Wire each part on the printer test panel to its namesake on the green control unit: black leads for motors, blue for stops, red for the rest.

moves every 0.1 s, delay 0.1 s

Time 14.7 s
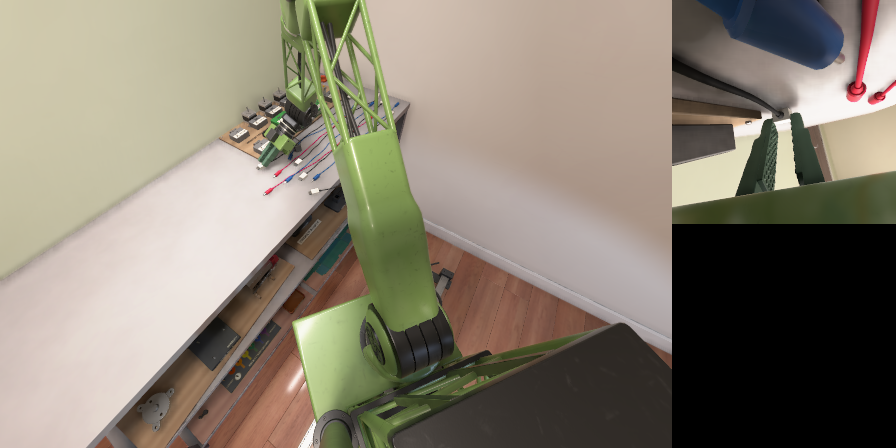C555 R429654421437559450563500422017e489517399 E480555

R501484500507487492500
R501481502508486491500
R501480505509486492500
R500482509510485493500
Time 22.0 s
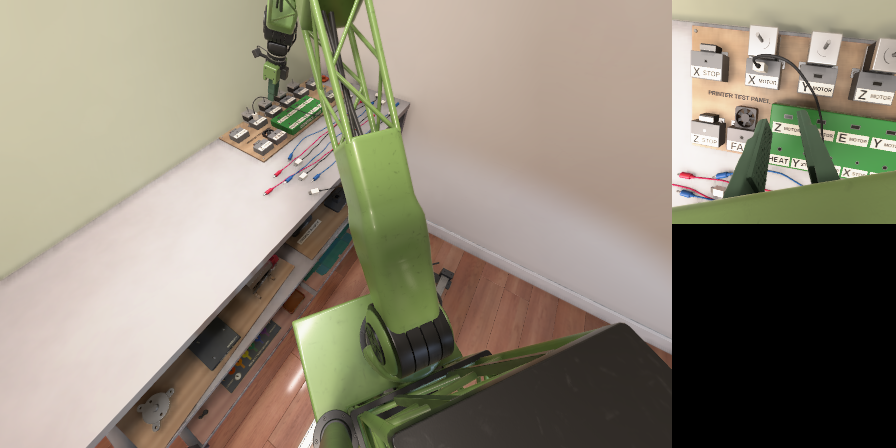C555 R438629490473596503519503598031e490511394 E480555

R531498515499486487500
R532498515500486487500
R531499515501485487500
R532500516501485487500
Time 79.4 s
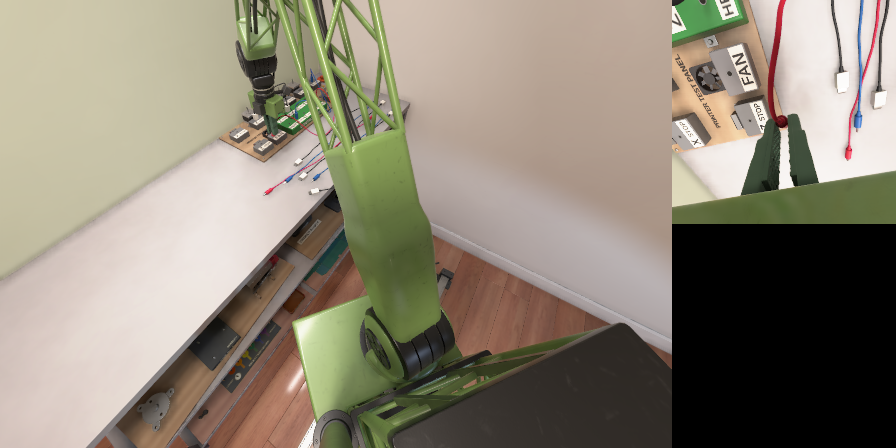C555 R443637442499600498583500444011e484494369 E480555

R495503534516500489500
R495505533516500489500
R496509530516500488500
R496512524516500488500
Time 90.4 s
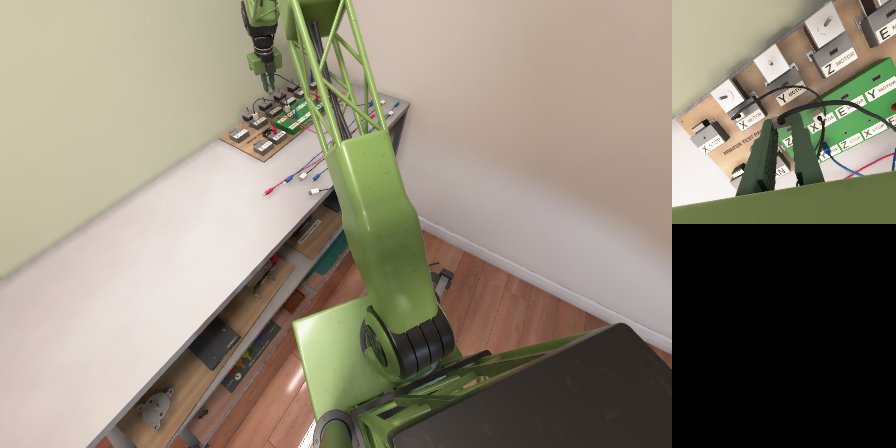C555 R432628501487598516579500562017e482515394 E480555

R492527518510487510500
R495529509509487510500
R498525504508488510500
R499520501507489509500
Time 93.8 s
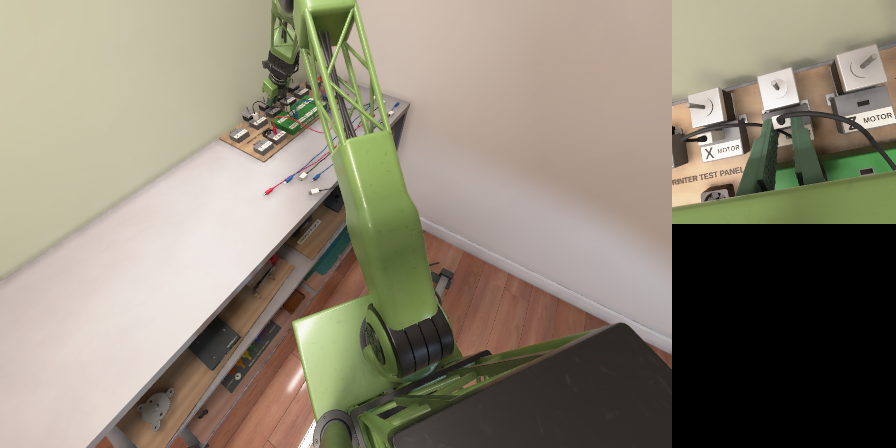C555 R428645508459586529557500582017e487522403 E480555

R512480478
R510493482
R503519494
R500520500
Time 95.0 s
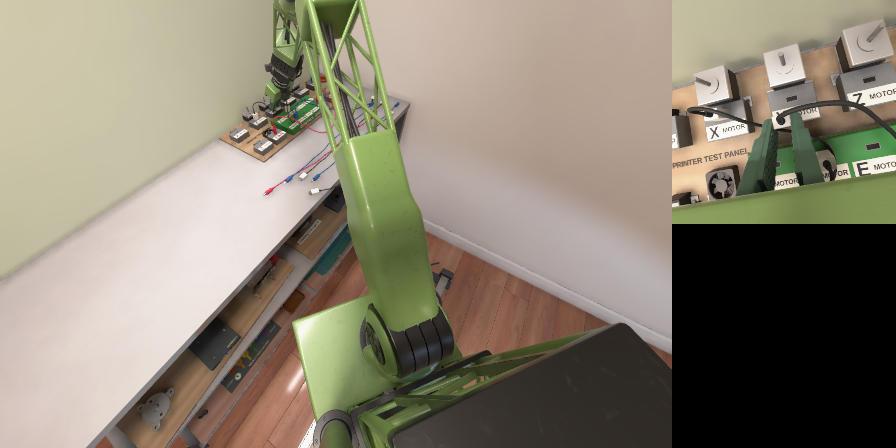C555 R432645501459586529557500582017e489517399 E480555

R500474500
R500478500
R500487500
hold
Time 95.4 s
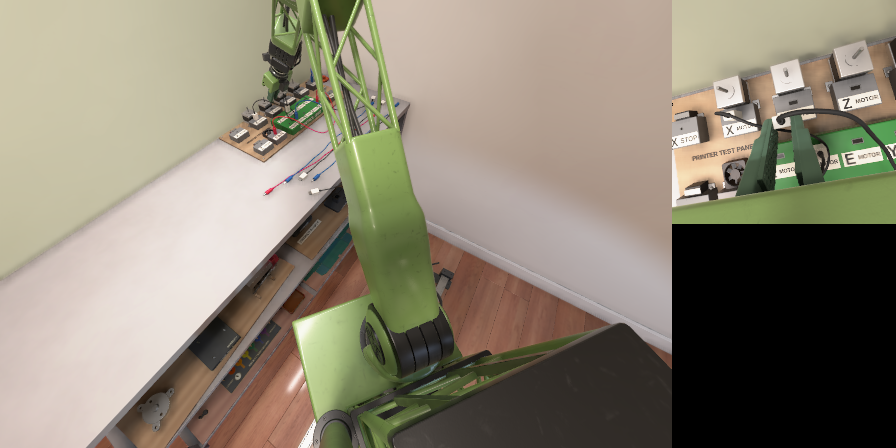C555 R432636501459586529557500582017e491513395 E480555

hold
hold
hold
R496500508
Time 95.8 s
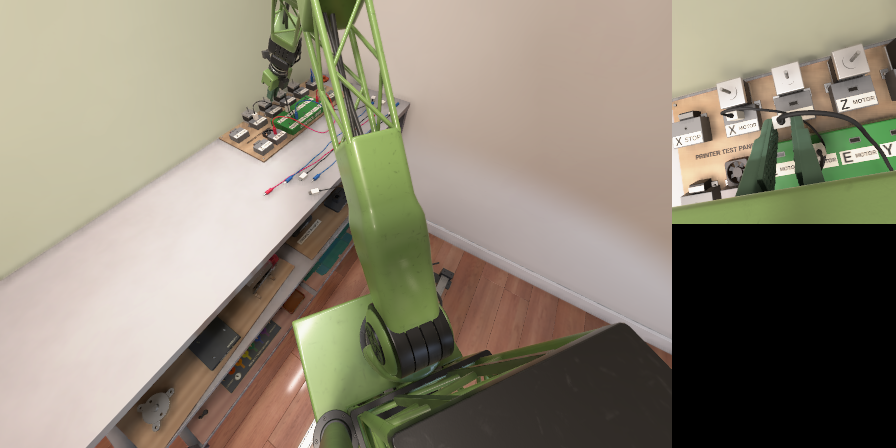C555 R432634501459586529557500582017e491512395 E480555

R492501516
R490505518
R491507515501500500500
R493511510
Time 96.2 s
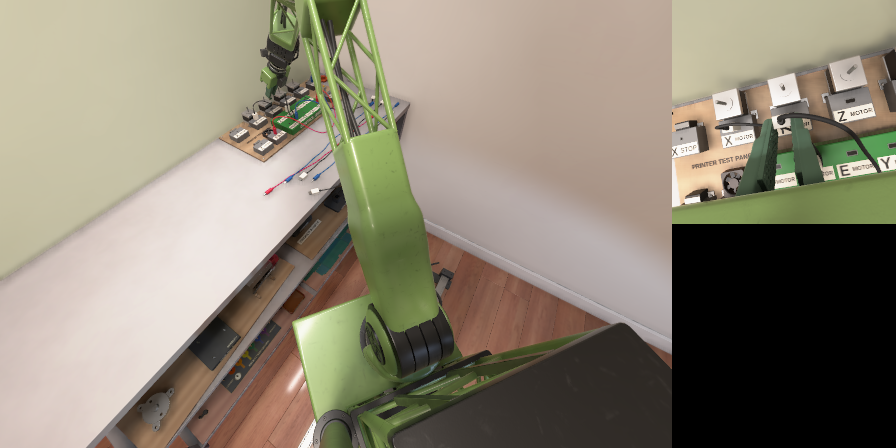C555 R429635506459586529557500582017e489516398 E480555

R496514504
R500515500
R502515498
R503512497
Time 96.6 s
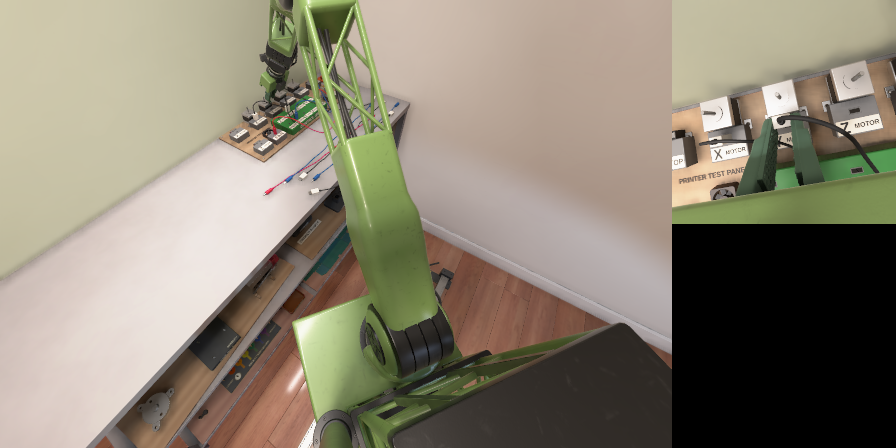C555 R427641509459586529557499582017e487521401 E480555

R503509497
R502505498
hold
hold
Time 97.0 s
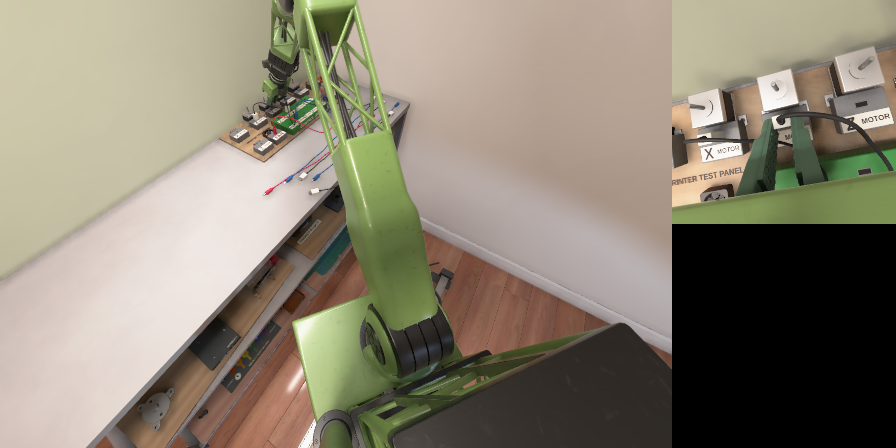C555 R428645508459586529557499582017e487522402 E480555

R500500500
R500502500
R500505500
R500507500
R500509500
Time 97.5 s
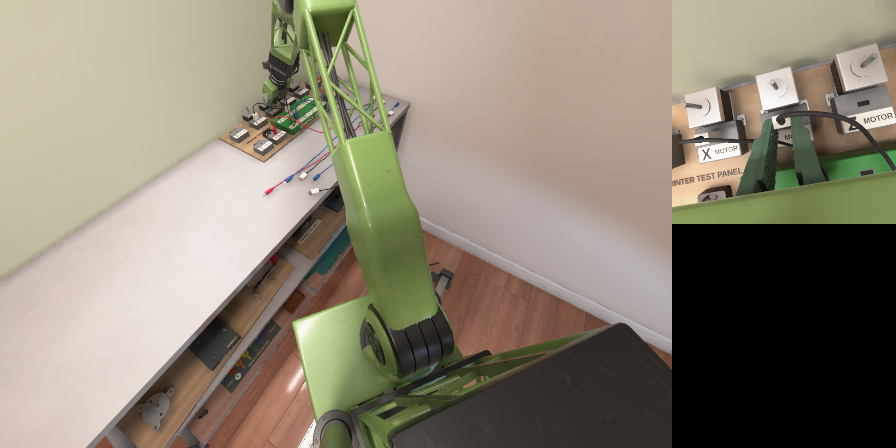C555 R428647508459586529557499582017e487522403 E480555

R499511501499500500500
R499514501499500499500
R499516501
R499514501
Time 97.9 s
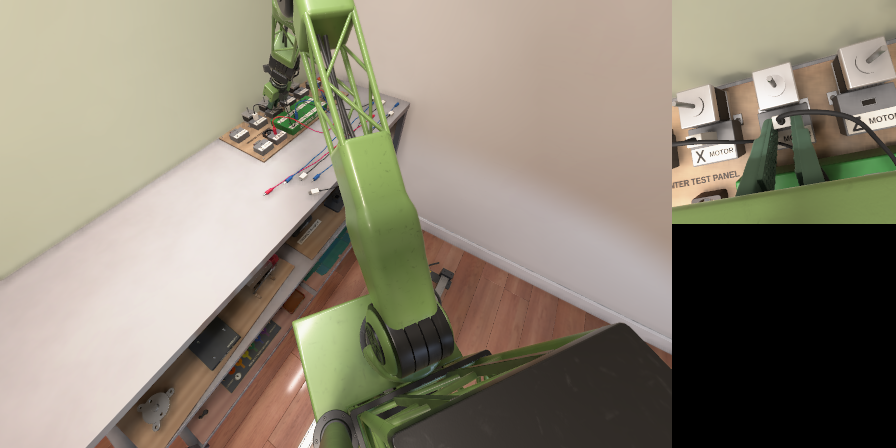C555 R428649508459586529557499582017e487524404 E480555

R499513501
R500507501
R500501500
R500500500500500500500
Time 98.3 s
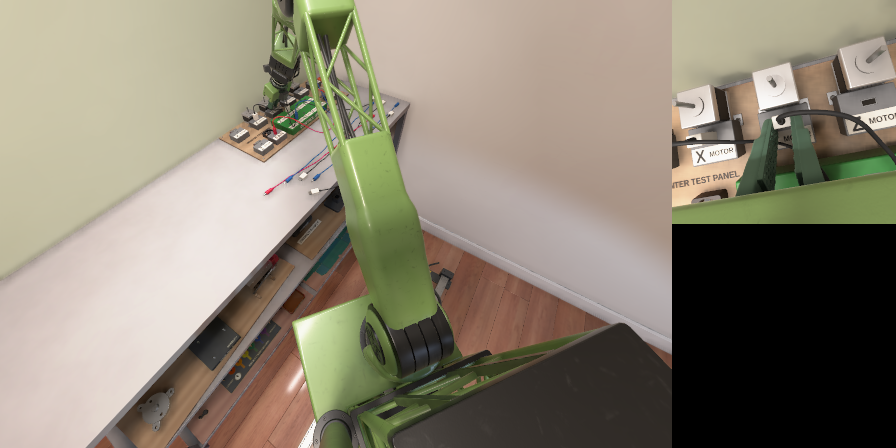C555 R429649508459586529557499582017e487524404 E480555

hold
hold
R500500500500500500510
hold
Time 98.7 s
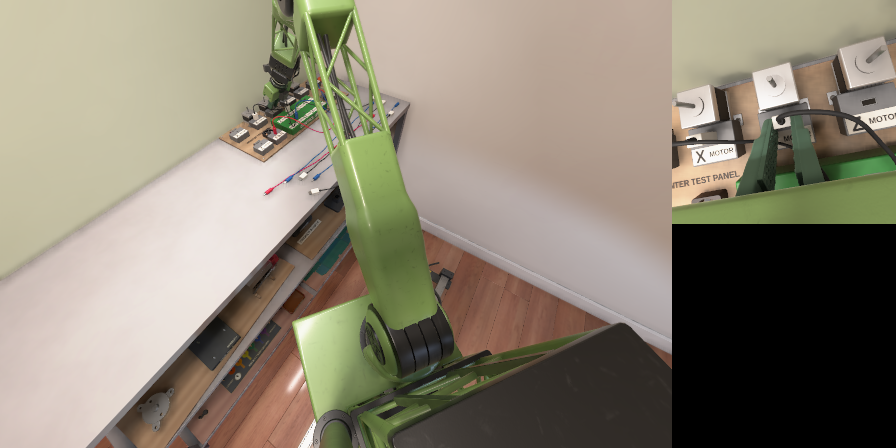C555 R428649508458586529557499582017e487524404 E480555

hold
hold
R501498500
R504489497
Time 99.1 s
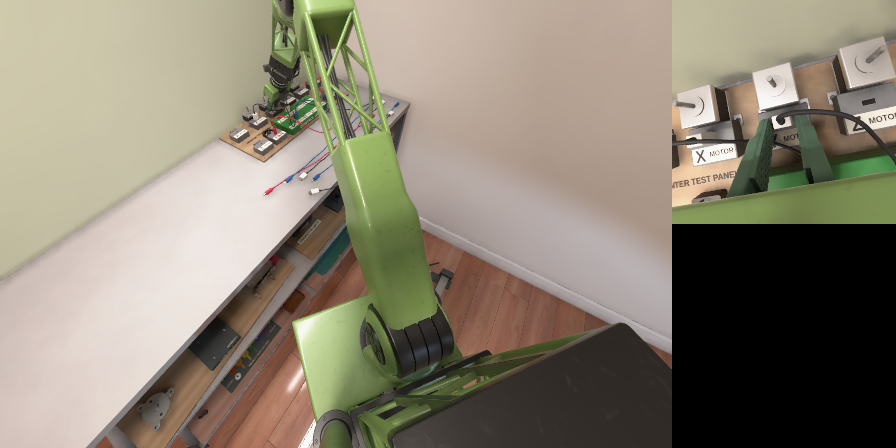C555 R429649508458586529557500582027e487524404 E480555

R508480494500499499500
R507477494498495497500
R505479497496491494500
R508477498495489492500
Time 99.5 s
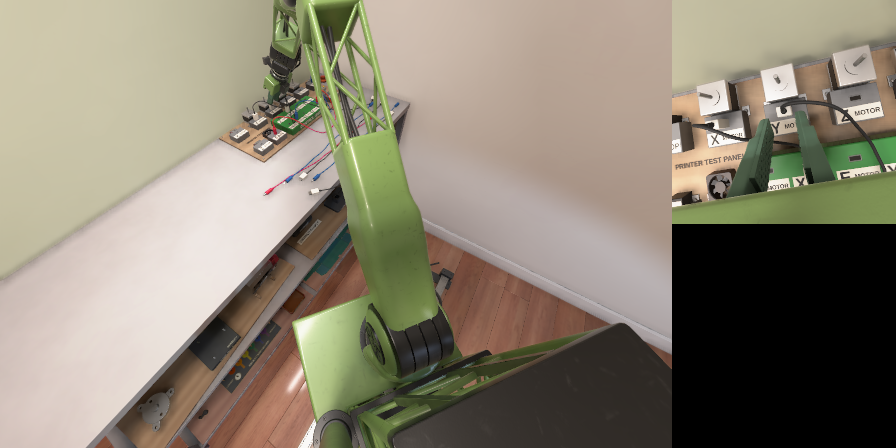C555 R431641506460588525552499585027e489519401 E480555

R514473498495487490500
R522474500495486489500
R528479503496485489500
R533484505496485489500
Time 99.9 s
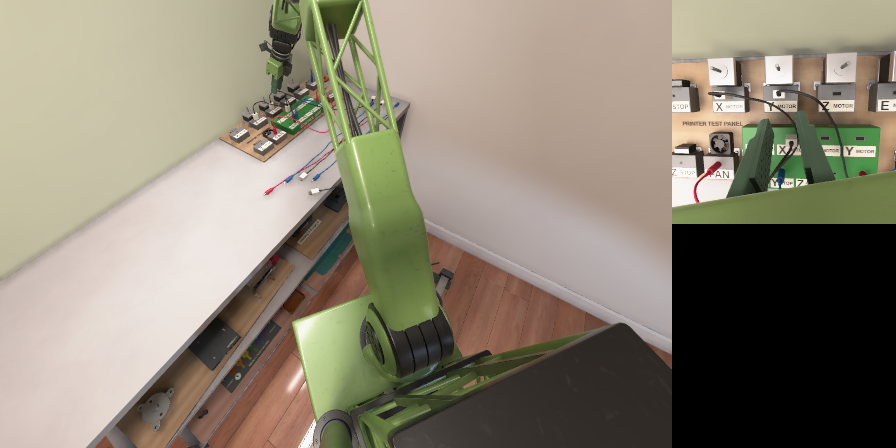C555 R439630506470595512534499594027e491518400 E480555

R535489506497486489500
R536493507497486488500
R537494507498486488500
R537497508499486488500
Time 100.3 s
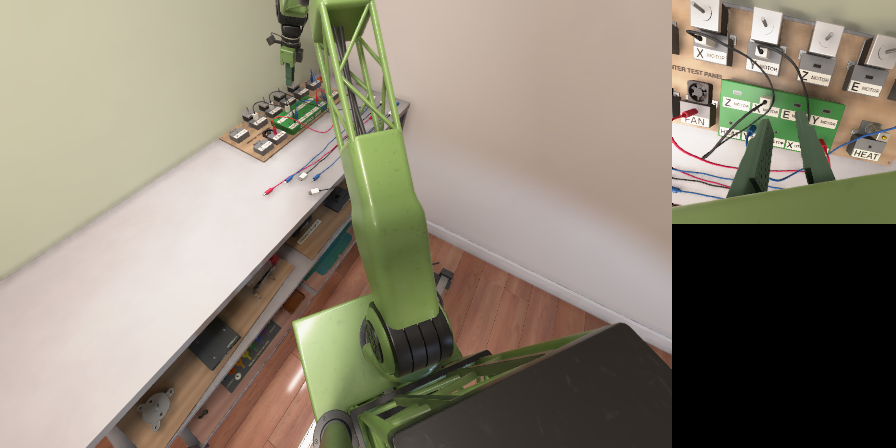C555 R454625508485599502512500599027e495520403 E480555

R538497508500486488500
R538497509500486488500
R538498509501485488500
R537499509502485488500
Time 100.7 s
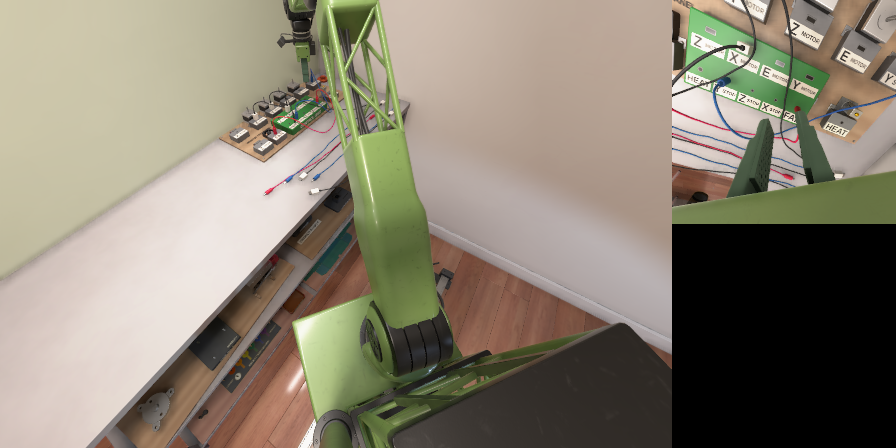C555 R471623512503600501490500600027e498522406 E480555

R537498509502486488500
R537499509503486489500
R538500509504486489500
R538500509504486489500
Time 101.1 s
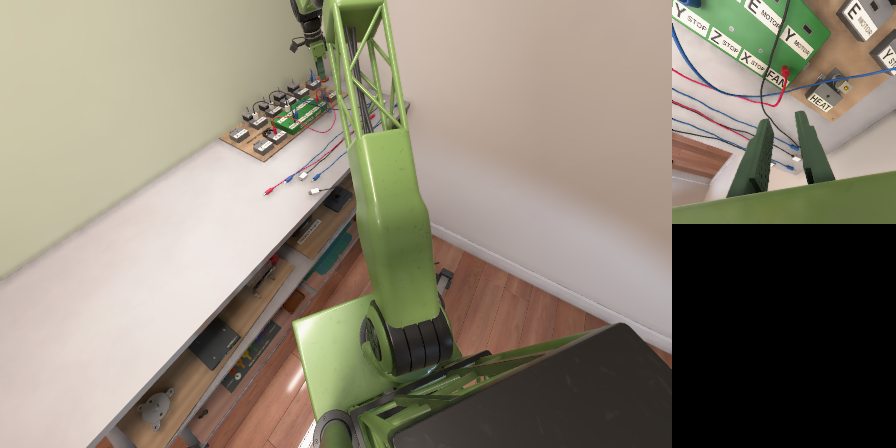C555 R488623516519598507468500595027e502521406 E480555

R536501510504486489500
R537501510505485489500
R537501510506485489500
R537502511507486490500
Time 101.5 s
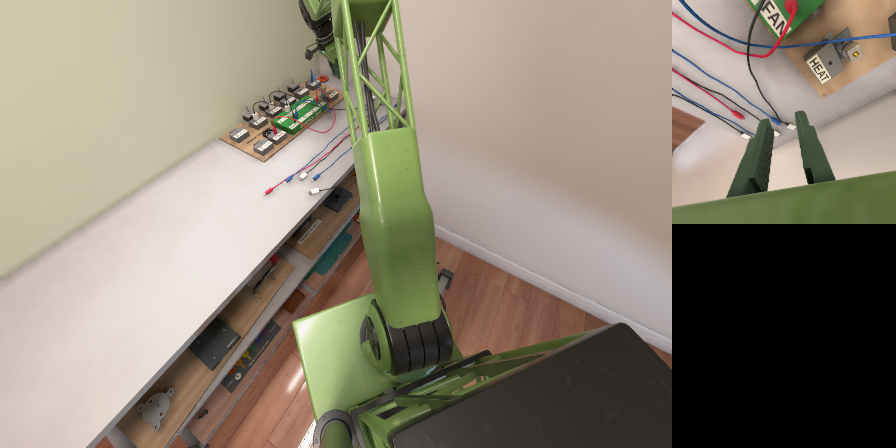C555 R502623520530594517450500587027e506518405 E480555

R536503511507486491500
R536503510508486491500
R536505510508486491500
R535507510509485492500
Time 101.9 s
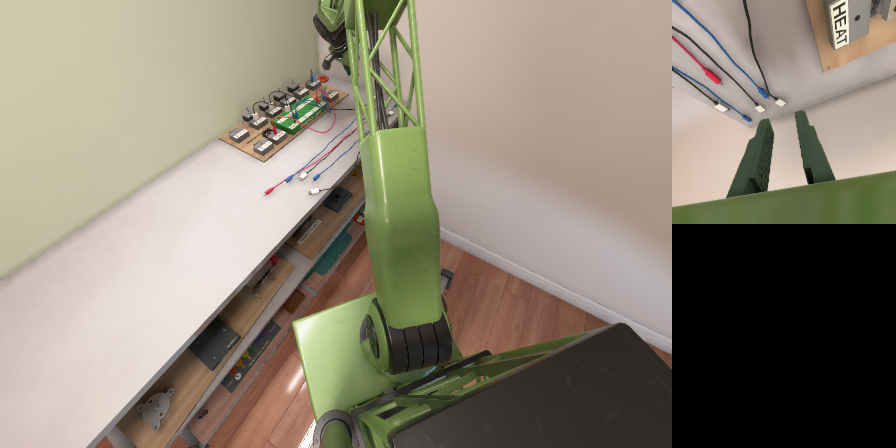C555 R521625525538585536431500572027e512514403 E480555

R534509511509486492500
R529511509508488494500
R523513507507489495500
R520512506507490495500
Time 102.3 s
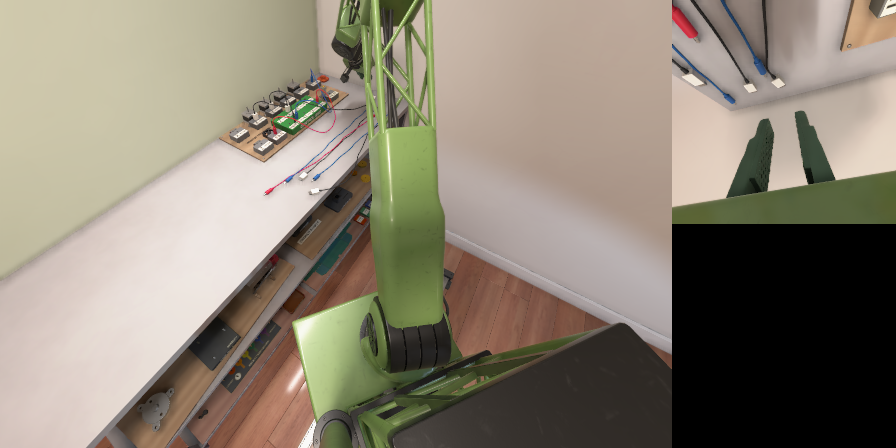C555 R535629529538575554418500557027e520513402 E480555

R514513505506491496500
R510515503505492497500
R507514502505493498500
R506514503505494498500
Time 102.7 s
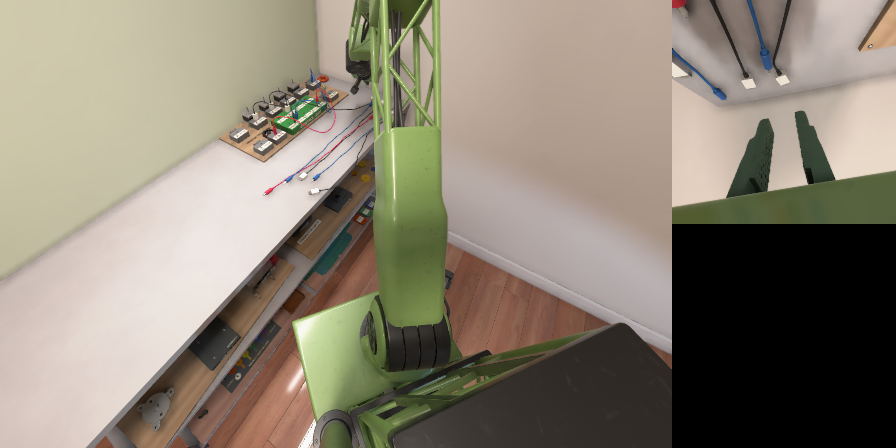C555 R540635531534568565411501546027e525514404 E480555

R505514503505494498500
R503514502505493498500
R501513501505493498500
R500513501505493498500
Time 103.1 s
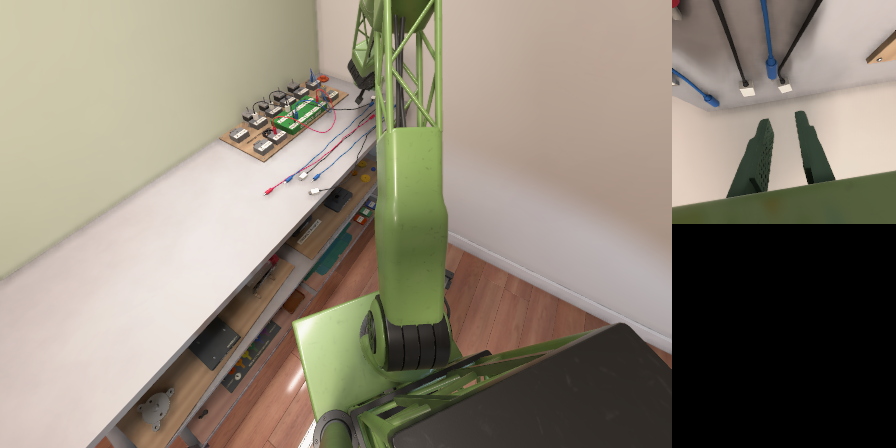C555 R542641532530563572407500538027e528517407 E480555

R500512501506492498500
R500512501507491498500
R499512501507491498500
R499511501505493498500
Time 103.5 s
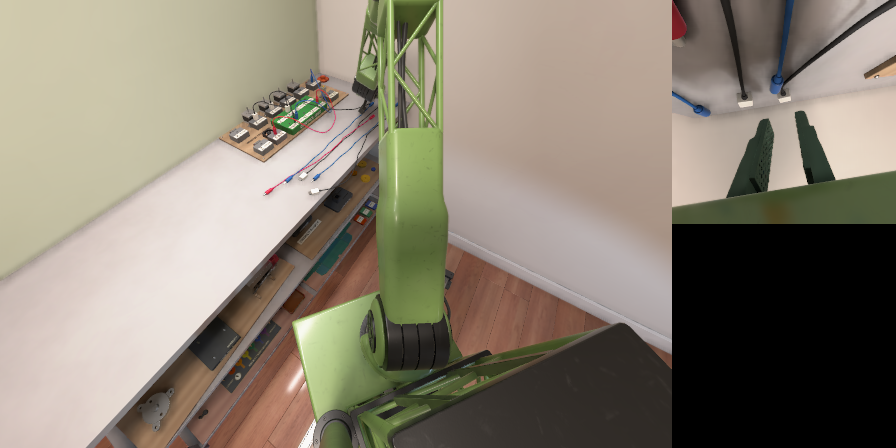C555 R542647532521554581403500525027e530520410 E480555

R499506501504495499500
R499503500
hold
hold
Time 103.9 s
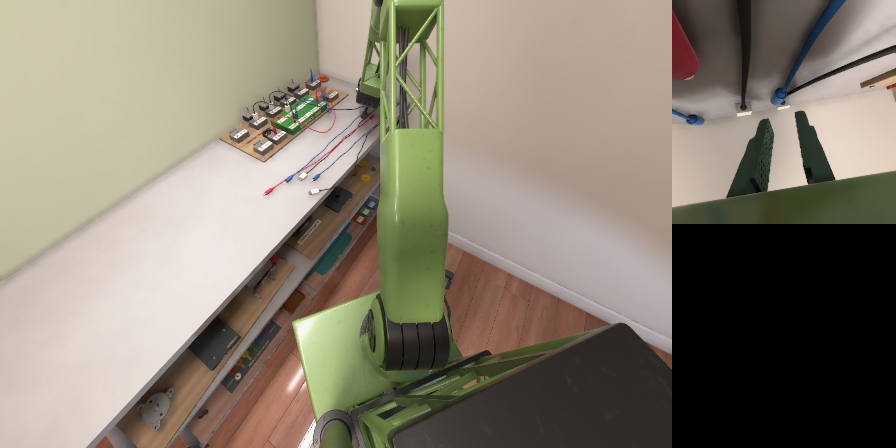C555 R542650532517550585402501519027e532523412 E480555

hold
R502502510500503500500
R505505520500507500500
R505507523500508500500
R505505521501507500500
